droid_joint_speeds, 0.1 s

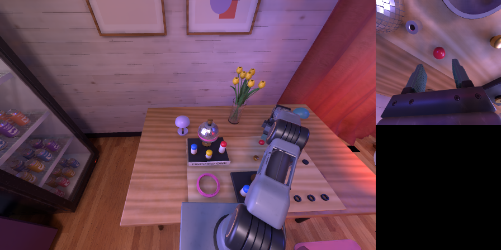R joints 31 65 53 0 62 -84, 583 -315 94, -1 0 -100, -80 60 1, 56. Torso joints 498. Base. Camera 21 168 776, 68 1 -73, 2 -100 0

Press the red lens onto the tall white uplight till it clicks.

[-0.01, 0.37, -0.15, -0.01, -0.21, 0.01, 0.40, 0.000, 0.000, 0.000, 0.00]
